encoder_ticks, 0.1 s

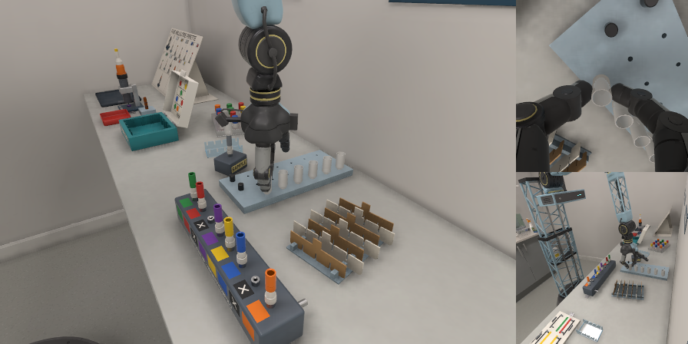R joints 4 75 1 94 7 10 -65, 688 -31 63, 2 3 -100, 59 81 4, 17, tips 0 -22 176, 30 122 160, 0 19 178, -30 124 158. Torso joints 858. Base. Camera 405 -584 434, 37 78 -50, 90 -44 -2
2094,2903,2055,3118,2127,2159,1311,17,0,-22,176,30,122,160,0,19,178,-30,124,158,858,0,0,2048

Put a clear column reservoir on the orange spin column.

2095,2882,2054,3134,2125,2163,1313,1,0,-7,170,30,114,166,0,-4,168,-30,117,164,858,0,0,2048
